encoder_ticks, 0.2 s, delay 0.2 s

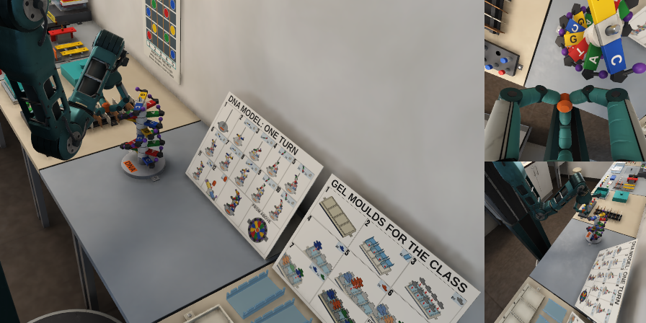R joints -35 3 124 31 -99 141, 315 236 237, 0 1 -100, -4 -100 -1, 17, tips 0 -17 135, 14 8 136, -15 9 135. Torso joints 839. Base. Camera -91 -939 1016, 49 63 -61, 83 -56 8
1648,2086,3463,2404,924,3648,17,0,-17,135,14,8,136,-15,9,135,839,0,0,2048

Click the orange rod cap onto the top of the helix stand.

1743,2249,3331,2462,847,3590,3,0,-14,133,8,5,133,-10,6,132,839,0,0,2048
